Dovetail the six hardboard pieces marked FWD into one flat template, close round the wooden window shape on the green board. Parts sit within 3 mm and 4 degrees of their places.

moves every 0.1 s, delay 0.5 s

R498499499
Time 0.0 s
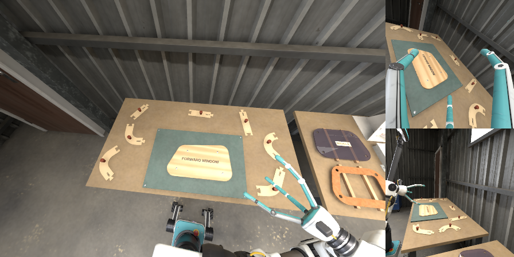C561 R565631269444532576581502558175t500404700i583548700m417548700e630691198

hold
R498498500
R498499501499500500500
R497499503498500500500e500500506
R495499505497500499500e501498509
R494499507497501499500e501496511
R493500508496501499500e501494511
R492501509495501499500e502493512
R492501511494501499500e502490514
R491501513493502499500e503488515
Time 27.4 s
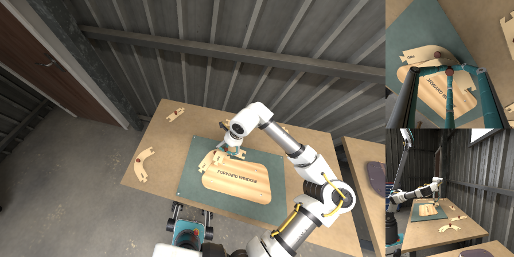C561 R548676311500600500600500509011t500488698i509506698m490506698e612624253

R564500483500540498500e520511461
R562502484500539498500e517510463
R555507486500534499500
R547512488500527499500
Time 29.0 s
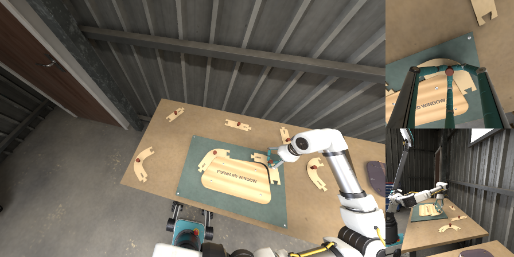C561 R608686297501600499542499409011t500487698i510506698m490506698e633637216

hold
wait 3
R499498499499500500500
R499498499498499501500
R499500499
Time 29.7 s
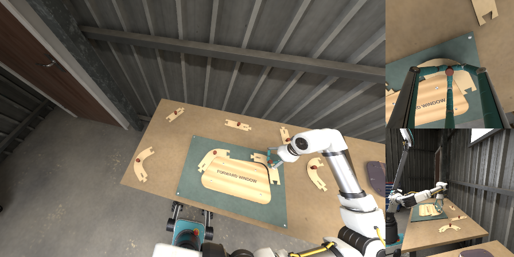C561 R607686297501600499542499409011t500487698i510506698m490506698e633637216

R498503499
R498506499
R498507499
R499507499
R498506498
R498504498
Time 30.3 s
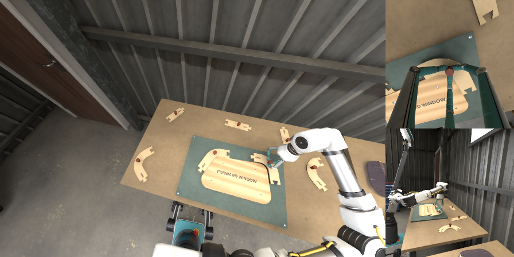C561 R607686297500600497543497410011t500487698i510506698m490506698e633637217

hold
hold
R499498500t500508498i489494496m511493496
R499496500t500503499i496498499m504498499
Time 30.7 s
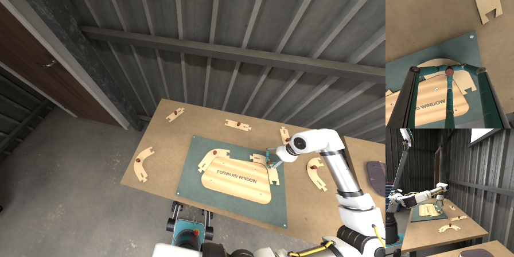C561 R607689297500600497543497410011t500487698i510506698m490506698e633638216

Rt500499500i501500500m499500500
Rt500499500i501500500m499501500
Rt500498500i502501500m499501500
Rt500498500i502501500m499501500
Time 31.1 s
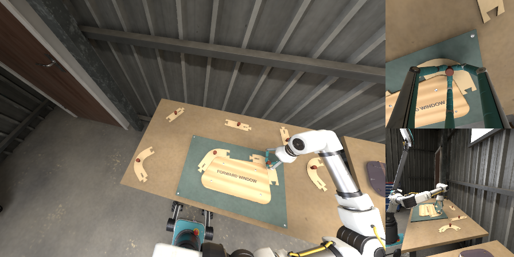C561 R607690297500600497543497410011t500487698i510505698m490506698e634638216

Rt500494500i506503500m495503500
Rt500491500i509505500m492504500
Rm492504501
Rt500496501i505503501
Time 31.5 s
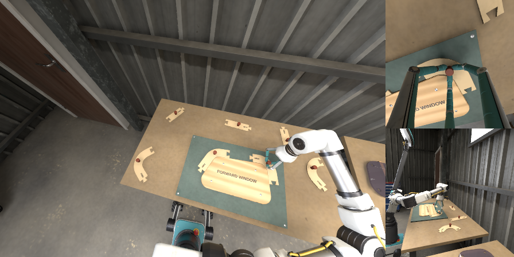C561 R607689297500600497543497410015t500485699i511506699m488507699e634638216

hold
R499498499t500499501
R499493499
R499486499t500501500i499500500
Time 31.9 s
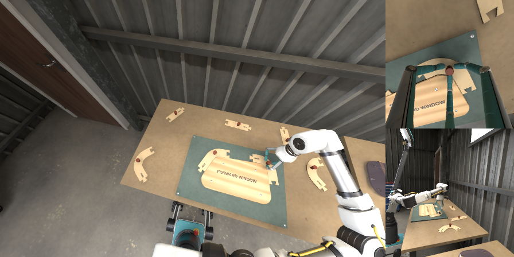C561 R607689297500600497543497410030t500478699i518510699m482511699e634638216

R500475499501500498500
R503466498503500496500i499499500m501499500e499488500
R510463496506500490500t500501500m501500500e499487494
R518464494509500484500
R528472492514500476500
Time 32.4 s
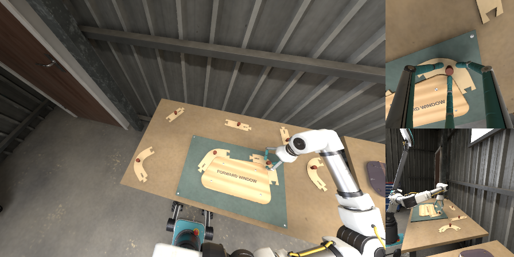C561 R607689297500600497543497410037t500475700i522512700m479512700e633638216

R537481492517501471500
R546488491518501469500
R553492491515501472500
R560495492509501479500
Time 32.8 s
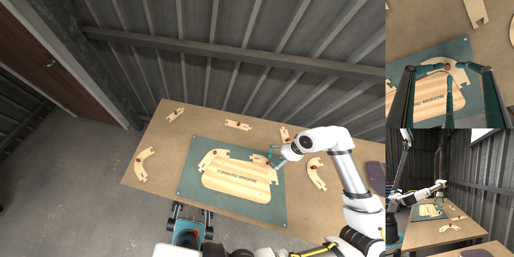C561 R609679297506600501543498410034t500476700i521512700m480512700e633635217

R564498493503501489500
R564502494496501502500
R561506495491501514500
R555509497487501525500e498497509
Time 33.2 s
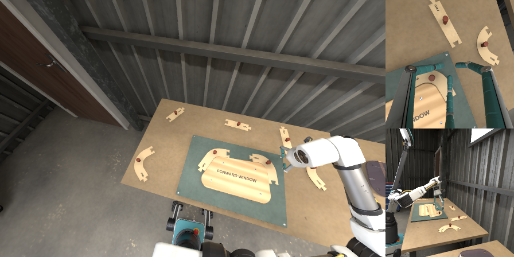C561 R625672296537591519542502409034t500477700i521512700m480512700e635635209

R549512499486501531500e496491522
R544515499487501531500e495488531
R540517499490501527500
R534518498493501519500
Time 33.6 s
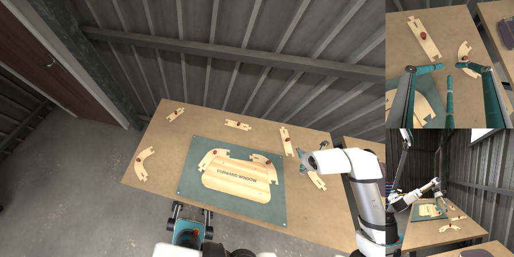C561 R646672294546586520541499409034t500477700i521511700m480512700e636641200

R528516497496500511500
R520513497
R513509497
R506504498
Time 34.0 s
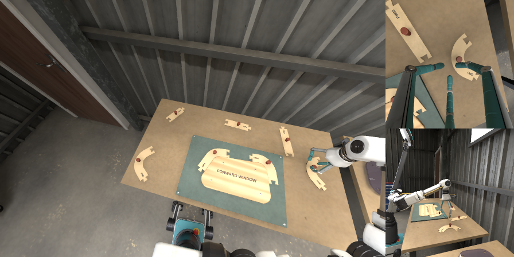C561 R661678292514599505541499409034t500477700i521511700m480512700e635638205

R502501499
hold
hold
hold
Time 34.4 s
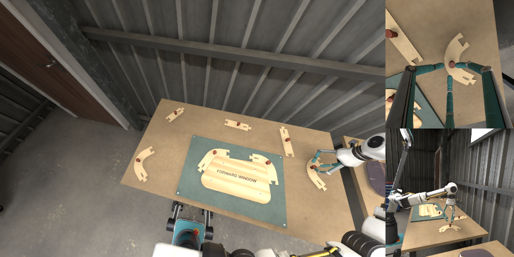C561 R669683291500600500541500409034t500477700i521512700m480512700e634637212

R498502499
R498507498
R498514498
R498518498t500503500i497499500m502498500
R499518499t500503499i497499499m503498499
R498515499t500507498i491495498m509495498
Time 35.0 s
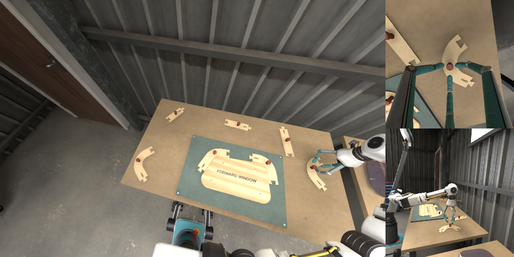C561 R670685291500600500540500409034t500477700i521512700m480512700e634637212

R498508499t500503500i497498500m503498500
Rt500504499i495497499m504497499
Rt500509498i490494497m509494497
Rt500501501i499500501m501500501
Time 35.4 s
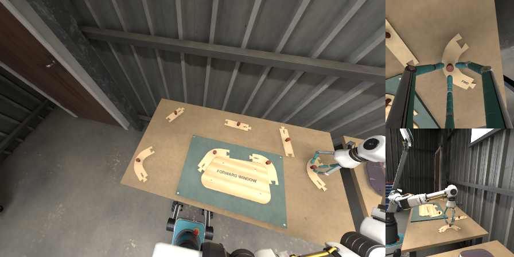C561 R670689291500600500541500409033t500477700i520511700m480512700e635639211

Rt500497502i503502502m497502502
Rt500501500i497498500m503499500
Rt500510496i487493495m512493495
Rt500515495i482489493m518490493
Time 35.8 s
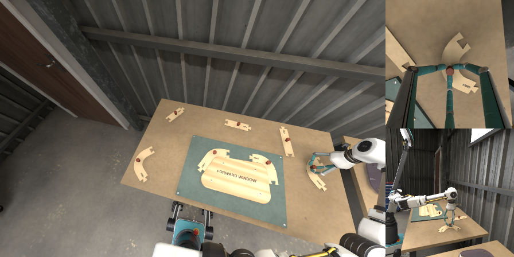C561 R670693291500600500540500409021t500483699i514508699m486508699e635641210

Rt500500501i499499500m501499500
Rt500504499i493496498m507496498
Rt500510497i486492495m513492495
Rt500512495i484491493m516491493
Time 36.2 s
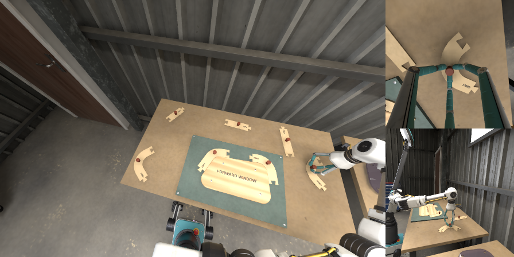C561 R670693291500600500540500409018t500484699i513508699m487508699e635641210

hold
Rt500511496
hold
Rm515492494
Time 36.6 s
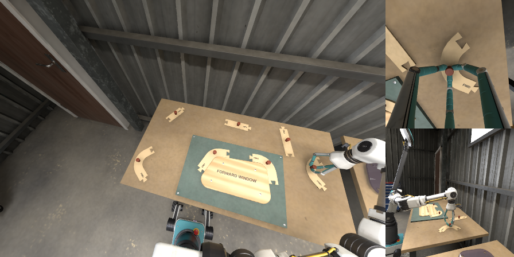C561 R670693291500600500540500409013t500486699i510506699m489506699e635641210

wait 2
R499493499
R499486499
R498474499
R494464500
R484460503500498500500
R471462507500495500500
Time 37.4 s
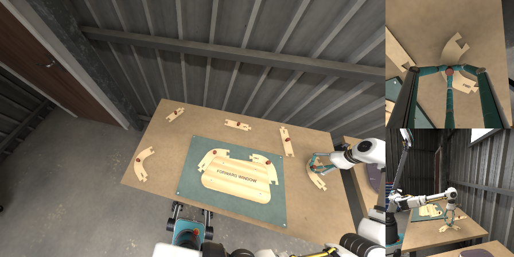C561 R670693291500600500540500409011t500487698i509506699m490506698e635641210

R453471512500491500500
R436481516500488500500
R424490519500486500500
R418495520500485500500
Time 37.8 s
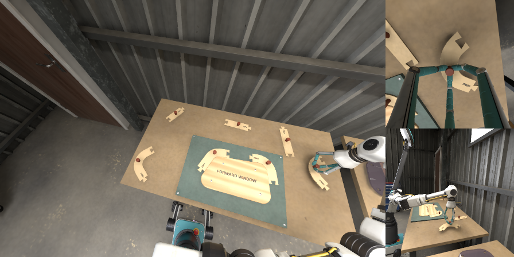C561 R670687291500600500540500409011t500487698i509506699m490506698e634639211

R415498519500485500500
R414498517500486500500
R413499513500487500500e494489518
R413498510500488500500e493486519
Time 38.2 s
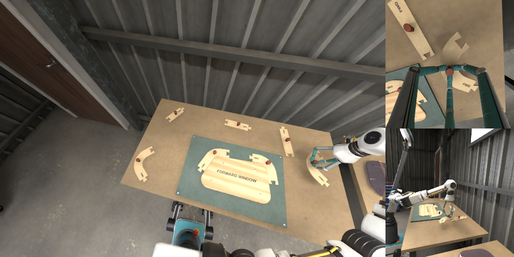C561 R657677295500600501548500412011t500487698i509506699m490506698e633636214

R412498507500489501500e490486522
R412499505500489501500e489490527
R413499505500490501500e487489530
R413499501500490500500
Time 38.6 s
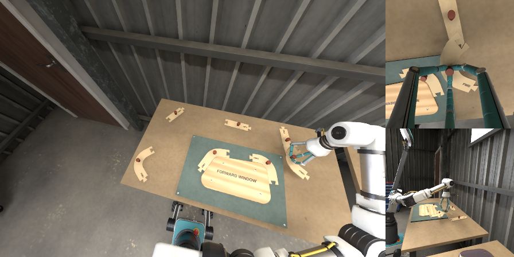C561 R630676302501600501562500422011t500487698i509506699m490506698e633636218

R414498495500490500500
R416499487500490500500
R418499476500490501500
R420500467500490501500t500510497i485491493m514491494e485489521
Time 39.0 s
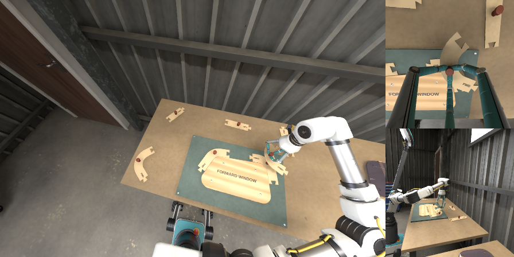C561 R602676305502600501572499431011t500487698i509506699m490506698e630631225

R422500461500490501500e483487520
R423500458500490500500e480485524
R423500457499490500500e474483528
R423501458499490500500
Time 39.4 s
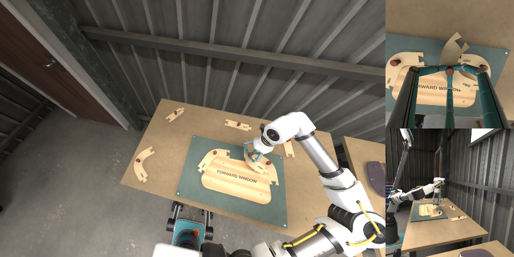C561 R574675304502600501580499440011t500487698i509506699m490506698e624626235

R424501458499490500500
R427503459499491501500
R435508464500492501500e461486530
R445513470500494501500e464488525
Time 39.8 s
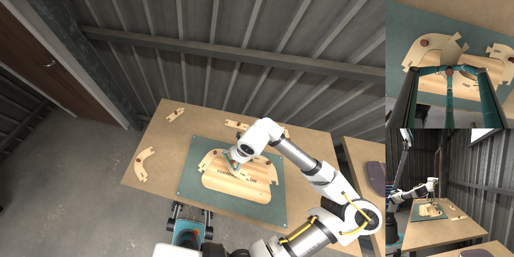C561 R548676294502600502586499449011t500487698i509505698m490506698e618621244

R461518477e473495519
R473520485
R485518490499499500500
R491514495
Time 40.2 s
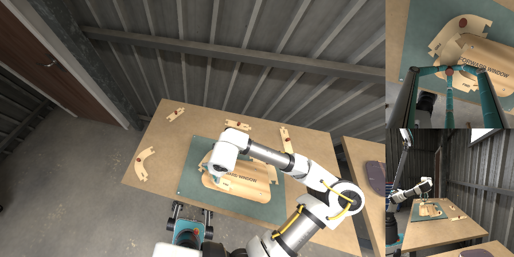C561 R523677281503600502591498459011t500487698i509505698m490506698e605615257

hold
hold
R499500499
hold
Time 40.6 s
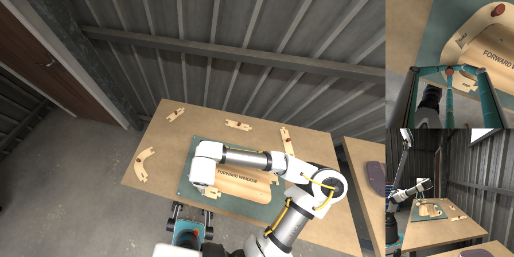C561 R508682271503600502593498464011t500487698i509505698m490506698e595610264

hold
hold
hold
R499500499
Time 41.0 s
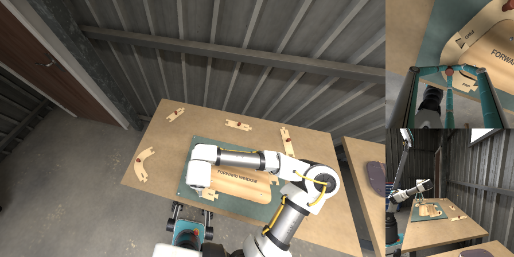C561 R506686270502600501594498465011t500487698i509505698m490506698e592612266

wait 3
R499499500500500499500
R499499500499500498500
R498501500
R498504499
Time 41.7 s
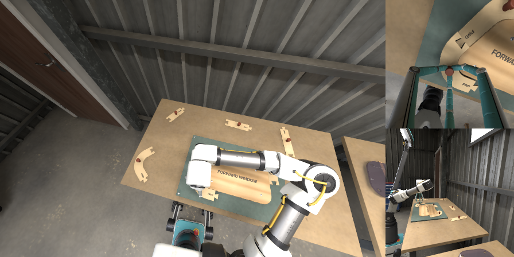C561 R506686270502600501594498465011t500487698i509505698m490506698e593612266

R499507499500500499500
R499508499
R499508499
R499507499
hold
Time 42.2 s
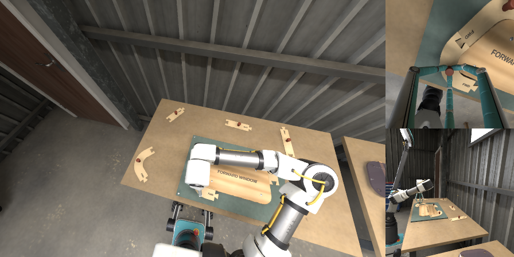C561 R506686270504600500594496465011t500487698i509505698m490506698e592612266

hold
Ri486490494m515492494
hold
hold
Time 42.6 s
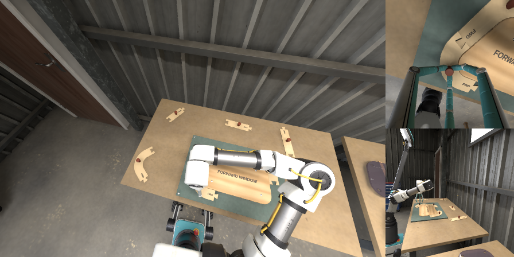C561 R506689270504600500594496465011t500487698i509505698m490505698e591613267

R499499500
R499497500
R499496500500501500500
hold
R499500499
R499503499
R499504499
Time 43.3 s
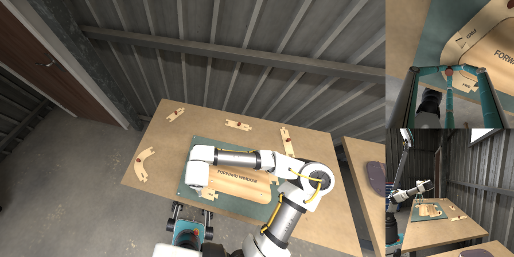C561 R506690270504600500594496465010t500487698i509505698m490505698e591613267

hold
hold
R499499499t500508498i489493496m511494496
R499498499t500503500i496498499m504498499
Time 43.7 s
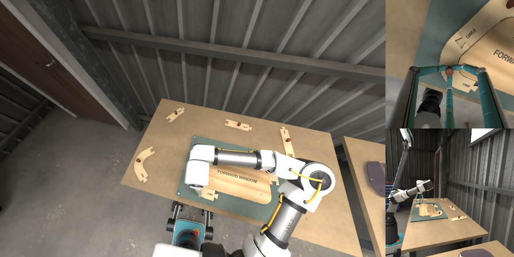C561 R506689270504600500593496464011t500487698i509505698m490505698e591613267

Rt500499500i501500500m499500500
R499498499t500499500i501501500m499501500
Rt500498499i501501499m498501499
Rt500498500i502501500m498501500
Rt500494500i506503500m495503500
Rt500491501i509505501m492505501
Rt500493501i508505501m492505501
hold
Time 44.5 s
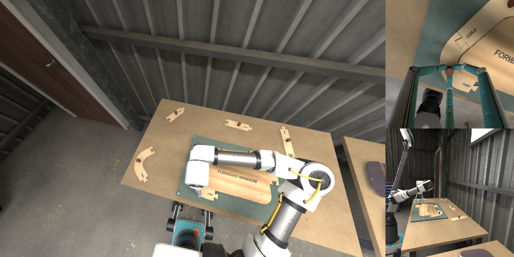C561 R506690270504600500593496464015t500485699i511506699m488507698e591613267

Rt500499500i502502500
R499498499t500499500i501501500
R499494499
R499488500t500501500i499499500m501500500
R499477502501501500500t500505499i494496498m506496498
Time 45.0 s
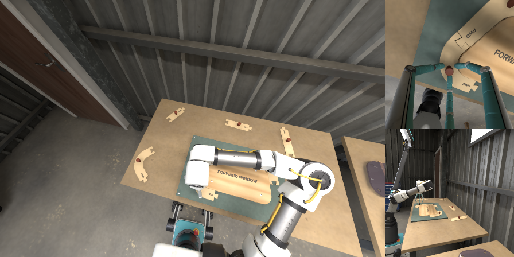C561 R506690270504600500593496464033t500476699i519511699m481511699e591613267

R500468505503502500500t500501500i499499500m501499500e505486489
R501464515507504502500t500503499i496497499m504497499e509484484
R503465526513506504500t500498501i503502501m498502501e515485480
R505474542520510508500m498501501e523492477
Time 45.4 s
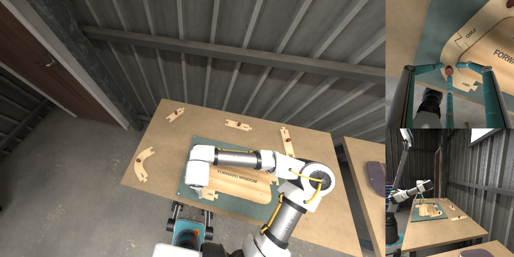C561 R506689270504600500593496464037t500475699i521513699m479512699e591613267

R508482556525514511500
R509489564529516514500
R510492568530516515500
R509494565529514515500e528513482
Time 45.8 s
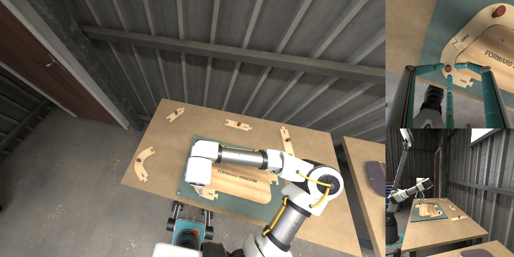C561 R507679274503600505592499461029t500478699i518510699m482510699e592609265

R507495557526512515500
R505496544520509512500
R503497530514506509500
R501498516
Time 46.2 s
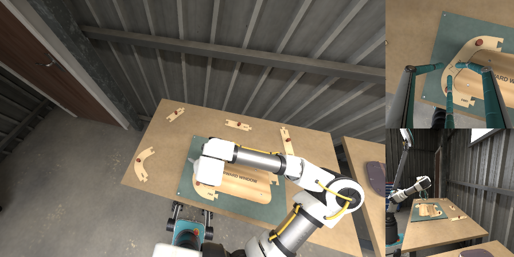C561 R509673294494594532584522451034t500476700i520512699m480511700e599607257

hold
hold
hold
B501500501
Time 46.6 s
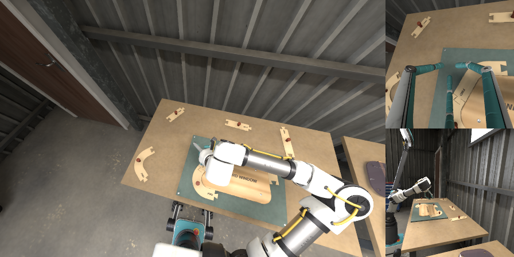C561 R511671314486580558571549450034t500476700i520512699m480511700e607611253

B505497510
B513492525
R499500501 B522485543
B530480557
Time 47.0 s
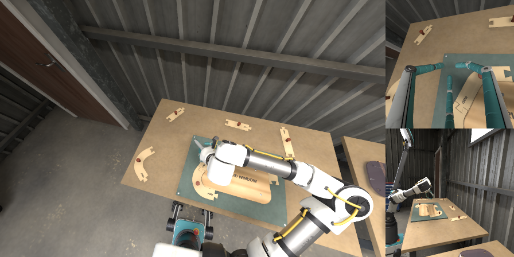C561 R511671318485577562569553451034t500476700i520512699m480511700e608613252

B535477566
B537477568
B535479565
B531482557
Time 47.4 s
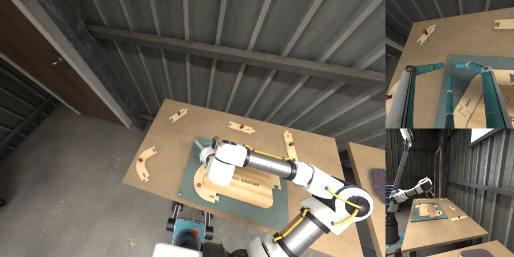C561 R512671318485577562569553451034t500476700i520512699m480511700e610613250

B524486544
B514491527
hold
hold
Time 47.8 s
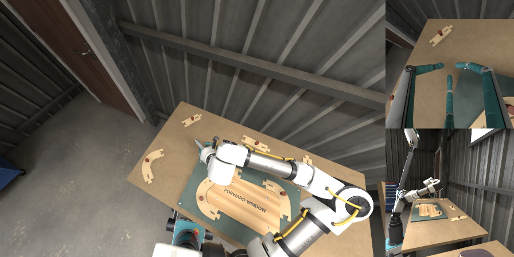C561 R512671318485577562569553451034t500476700i520512699m480511700e608613247

hold
hold
hold
hold
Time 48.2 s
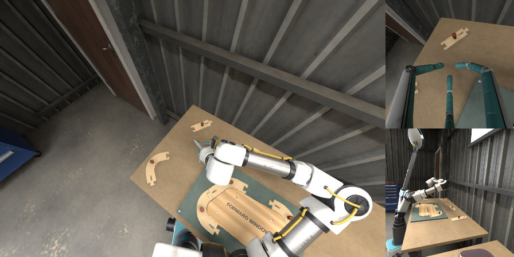C561 R510671317485577561569553451034t500476700i520512699m480511700e606612251

hold
hold
R500500507497501500500
R500501517492503500500
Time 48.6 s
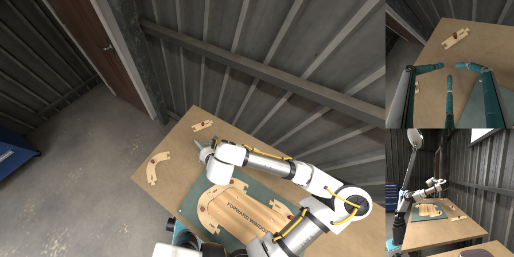C561 R511671318485577562569553451034t500476700i520512699m480511700e608613252

R502503535484507501500
R503506551478510501500
R504507563473513500500
R504509568471514499500
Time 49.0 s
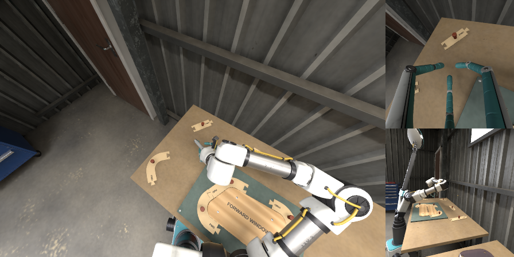C561 R511671318485577562569553451034t500476700i520512699m480511700e608613252

R503509567472515498500e439509547
R503510563475514497500
R504511558478513497500
R504513552482511497500
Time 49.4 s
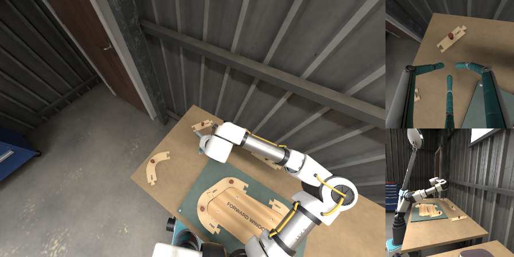C561 R513673329488587547564543437034t500476700i520512699m480511700e604615258

R504516545486510497500
R503516533491507497500
R502513520
R501508509
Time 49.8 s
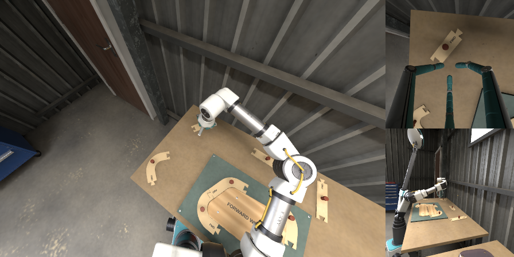C561 R515677349496598518553517417034t500476700i520512699m480511700e585618273

hold
hold
R499500500500500500500
hold
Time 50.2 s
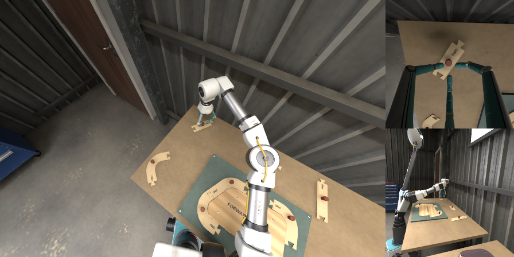C561 R517683361499600500544501410034t500476700i520512699m480511700e564624284

hold
hold
R499502498
R498507498
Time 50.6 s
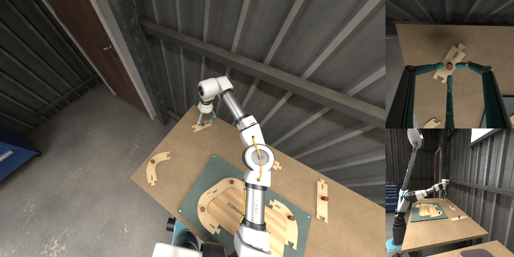C561 R517684363500600500544500410034t500476700i520512699m480511700e560625285

R498514498
R498519498t500503500i498499500m503499500
R499518498t500505500i496498500m504498500
R499514498t500505500
R499508498t500503499i497498499m503498499
